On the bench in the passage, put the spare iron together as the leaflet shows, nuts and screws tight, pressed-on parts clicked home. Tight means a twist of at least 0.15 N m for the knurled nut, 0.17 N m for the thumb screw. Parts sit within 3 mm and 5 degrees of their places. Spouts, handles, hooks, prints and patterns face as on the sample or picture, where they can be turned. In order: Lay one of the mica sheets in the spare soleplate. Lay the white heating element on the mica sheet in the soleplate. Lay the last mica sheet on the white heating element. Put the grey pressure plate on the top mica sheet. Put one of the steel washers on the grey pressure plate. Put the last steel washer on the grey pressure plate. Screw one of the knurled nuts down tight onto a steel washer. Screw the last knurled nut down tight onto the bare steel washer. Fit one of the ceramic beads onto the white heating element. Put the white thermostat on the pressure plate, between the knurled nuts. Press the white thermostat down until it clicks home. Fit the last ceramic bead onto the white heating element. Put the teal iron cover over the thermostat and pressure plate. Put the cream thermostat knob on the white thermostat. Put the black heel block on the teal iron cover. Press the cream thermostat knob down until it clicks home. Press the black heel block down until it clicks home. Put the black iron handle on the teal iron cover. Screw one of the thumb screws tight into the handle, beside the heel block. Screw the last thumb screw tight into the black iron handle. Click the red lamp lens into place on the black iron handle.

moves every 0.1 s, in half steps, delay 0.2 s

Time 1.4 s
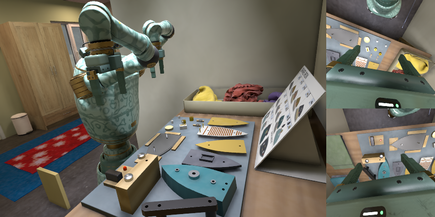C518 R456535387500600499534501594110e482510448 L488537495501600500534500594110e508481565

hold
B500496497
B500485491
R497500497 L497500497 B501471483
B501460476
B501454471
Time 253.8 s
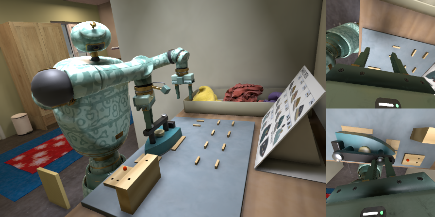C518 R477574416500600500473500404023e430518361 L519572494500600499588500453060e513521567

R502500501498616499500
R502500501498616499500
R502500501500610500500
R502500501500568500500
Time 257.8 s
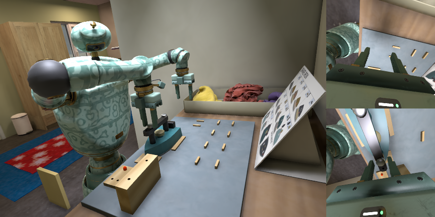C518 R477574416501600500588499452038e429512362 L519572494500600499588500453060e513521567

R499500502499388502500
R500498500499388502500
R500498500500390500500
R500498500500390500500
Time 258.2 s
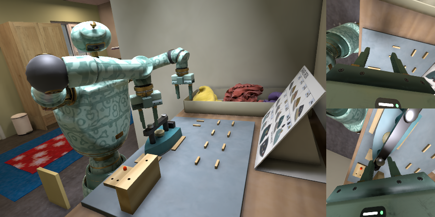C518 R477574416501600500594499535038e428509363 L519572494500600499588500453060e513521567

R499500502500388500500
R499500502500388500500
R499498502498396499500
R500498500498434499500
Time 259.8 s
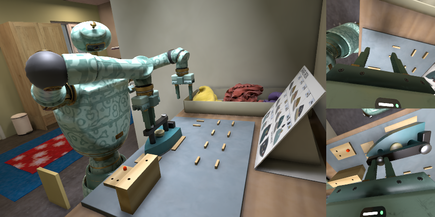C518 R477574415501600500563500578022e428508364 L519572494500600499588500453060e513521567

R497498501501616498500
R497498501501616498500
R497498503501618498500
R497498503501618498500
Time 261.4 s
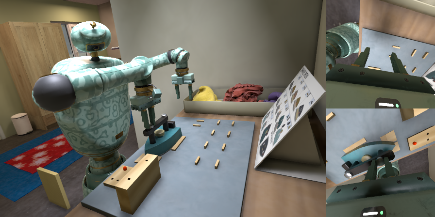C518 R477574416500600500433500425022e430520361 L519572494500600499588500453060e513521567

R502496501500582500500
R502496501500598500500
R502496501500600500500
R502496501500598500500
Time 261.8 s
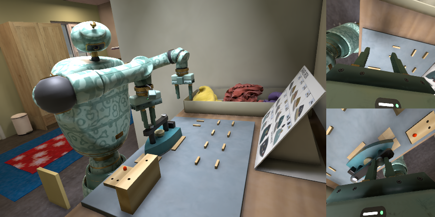C518 R477574416500600500414500449022e430522361 L519572494500600499588500453060e513521567

R502496501500598500500
R502496501500600500500
R500496500500600500500
R501496498501600498500
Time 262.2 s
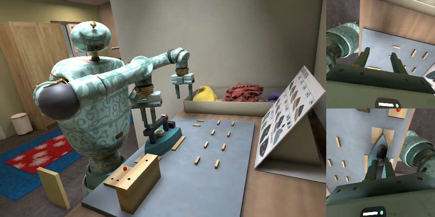C518 R477574416500600500402500522022e431527361 L519572494500600499588500453060e513521567

R500496500501592498500
R500496500501556498500
R498496499500520500500
hold
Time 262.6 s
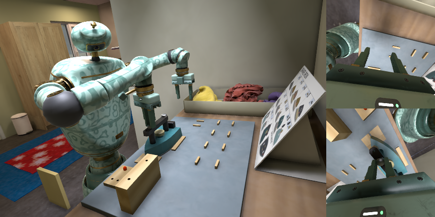C518 R477574416500600500436500577022e432532361 L519572495500600499588500453060e513521567

hold
hold
R498496499500500500517
hold
hold
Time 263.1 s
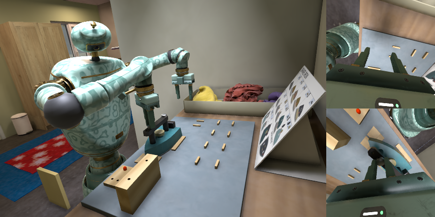C518 R478574416501600500450500587022e432532361 L519572494500600499588500453060e513521567

hold
R499500502500474500500
R499500502500428500500
R497500501500398500500
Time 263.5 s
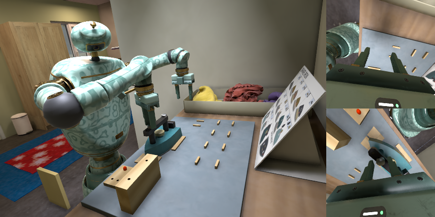C518 R477574416501600500448500585039e432532361 L519572494500600499588500453060e513521567

R497500501500390500500
R497500501500388500500
R498498499498388499500
R498498499498388499500
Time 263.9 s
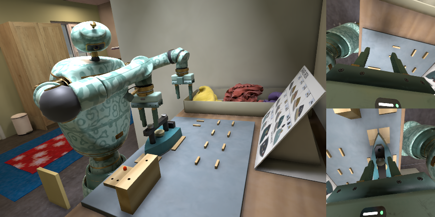C518 R477574416500600501404500527039e431528361 L519572494500600499588500453060e513521567

R497498501500390500500
R497498501500388500500
R498498499500388500500
R498498499500388500500
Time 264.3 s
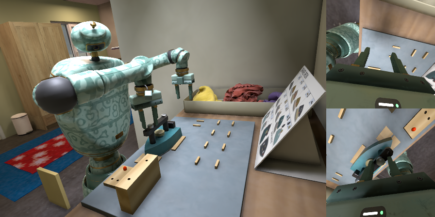C518 R477574416500600500416500446039e431522361 L519572494500600499588500453060e513521567

R498498499500388500500
R498500499500390500500
R498500499500388500500
R500498500500388500500
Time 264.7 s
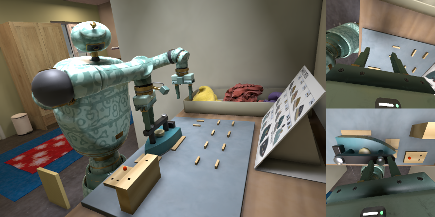C518 R477574416500600500485500401039e430518361 L519572494500600499588500453060e513521567

R500498500498388499500
R500498500498388499500
R498498499500388500500
R498500499500388500500
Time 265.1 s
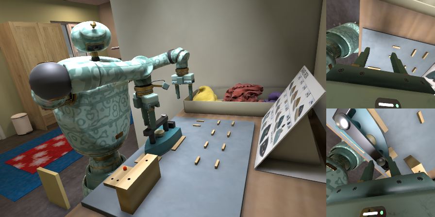C518 R477574416501600499565499424039e429514362 L519572494500600499588500453060e513521567

R501500498500388500500
R500498500499390502500
R500498500499390502500
R502498501500388500500
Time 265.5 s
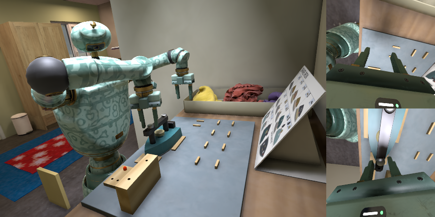C518 R477574415501600500600499498039e428511363 L519572494500600499588500453060e513521567

R499500502500388500500
R499500502500388500500
R500498500498388499500
R500498500500388500500
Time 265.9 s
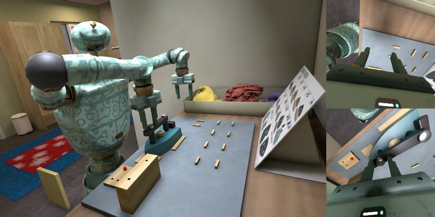C518 R477574416501600500568499574039e428508363 L519572494500600499588500453060e513521567

R499500502499388502500
R499500502498414499500
R499498502500460500500
R498498499500490500476
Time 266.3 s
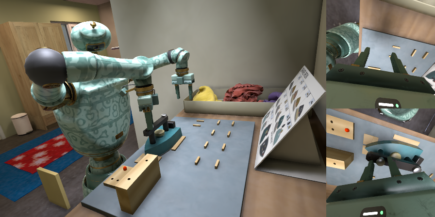C518 R477574416501600500500500600039e428506364 L519572494500600499588500453060e513521567

hold
hold
hold
R500500500500526500500
R498500499500570500490
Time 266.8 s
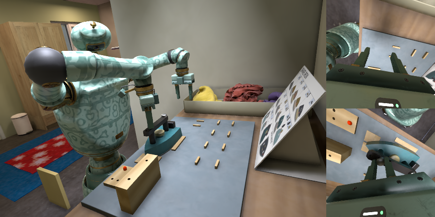C518 R477574416501600500482500598022e428505364 L519572494500600499588500453060e513521567

R498500499500600500500
R498500499500610500500
R498500499500612500500
R498500499501612498500
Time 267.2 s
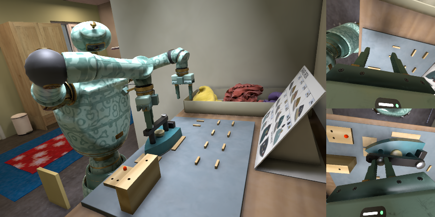C518 R477574416501600500526500597022e428506364 L519572494500600499588500453060e513521567

R498500499501612498500
R497500501501612498500
R497500501501612498500
R497500501501612498500
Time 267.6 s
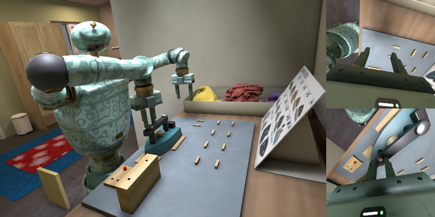C518 R477574416501600499590500544022e429509363 L519572494500600499588500453060e513521567

R497500501501612498500
R497500501501610498500e501508498
R497500501501612498500
R499500502499612497500
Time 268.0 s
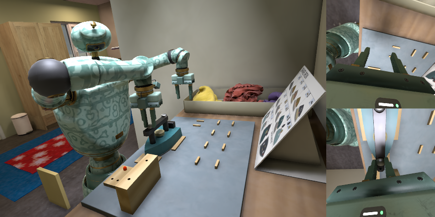C518 R477574416500600499592500462022e429512362 L519572494500600499588500453060e513521567

R499500502499610497500
R499500502499612497500
R499500502499612497500
R499500502499612497500
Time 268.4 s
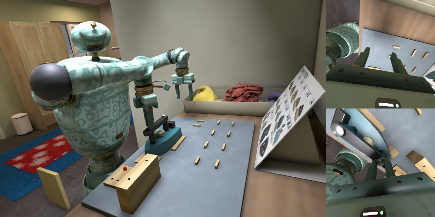C518 R477574416500600500533500406022e430515362 L519572494500600499588500453060e513521567

R499500502500612500500
R499500502500610500500
R499500502500610500500
R499500502500612500500
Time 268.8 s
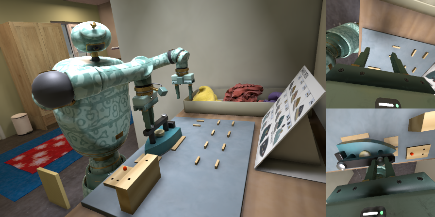C518 R477574416500600500450500413022e430519361 L519572494500600499588500453060e513521567

R501500503500612500500
R501500503500612500500
R502500501501612498500
R502500501501612498500
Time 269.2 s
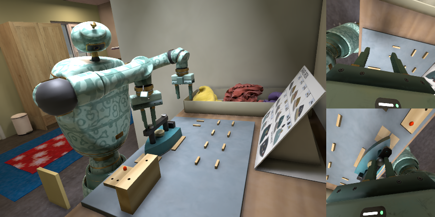C518 R477574416500600500402500479022e431524361 L519572494500600499588500453060e513521567

R500498500501586498500
R500498500501540498500
R500498500501510498500
hold
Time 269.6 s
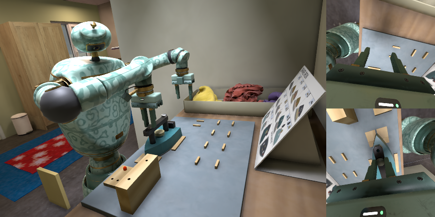C518 R477574416500600500415500553022e432529361 L519572494500600499588500453060e513521567

hold
R500498500500528500500
R500498500500558500500
R500498500501568498500
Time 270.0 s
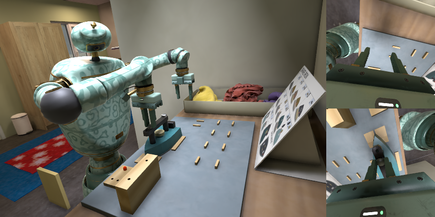C518 R477574416500600500418500557022e431529361 L519572494500600499588500453060e513521567

R500498500501562498500
R500498500501540498500
R499498502500514500516
hold
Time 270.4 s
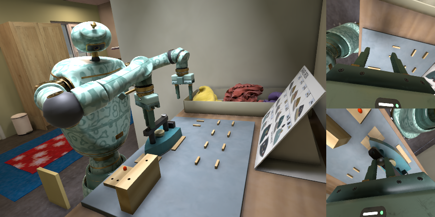C518 R477574416500600500451500587022e432532361 L519572494500600499588500453060e513521567

hold
hold
R498500499501494498500
R498500499500454500500
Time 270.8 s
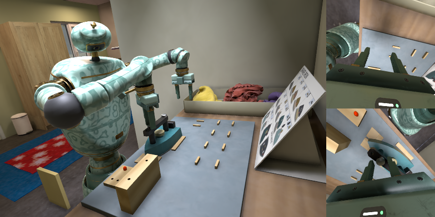C518 R477574416500600500457500590038e432532361 L519572494500600499588500453060e513521567

R497498501500410500500
R499498502500390500500
R497498501498388499500
R497498501498388499500
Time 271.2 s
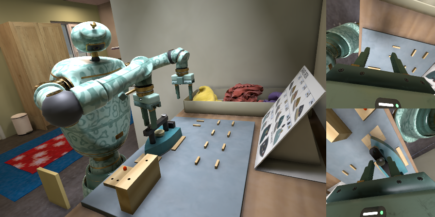C518 R477574416501600500429500570038e432530361 L519572494500600499588500453060e513521567

R497498501500388500500
R498500499500390500500
R498500499500388500500
R498498499500388500500
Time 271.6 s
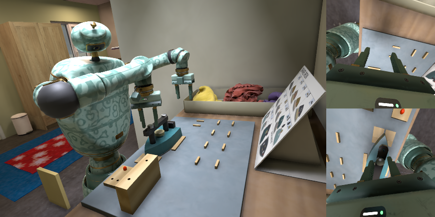C518 R477574416500600500400500492038e431524361 L519572494500600499588500453060e513521567

R498498499500390500500
R498498499498388499500
R498498499498388499500
R497500501500388500500
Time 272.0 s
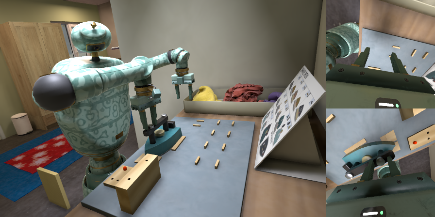C518 R477574416500600500440500420038e430520361 L519572494500600499588500453060e513521567

R500500500500388500500
R500498500500390500500
R500498500500396500500
R498500499500436500500
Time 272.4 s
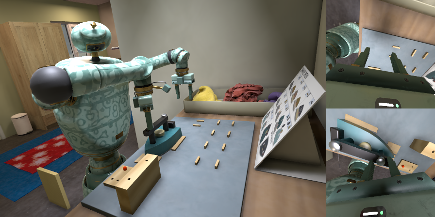C518 R477574416500600500520500402038e429515362 L519572494500600499588500453060e513521567

R498498499500478500477
R498498499500496500500
hold
R499500502
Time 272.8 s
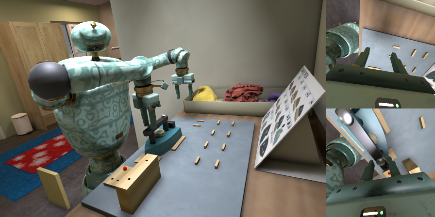C518 R477574416501600500565499424035e429513362 L519572494500600499588500453060e513521567

R499500502500508500500
R499500502500548500500
R499500502500590500490
R499500502500610500500
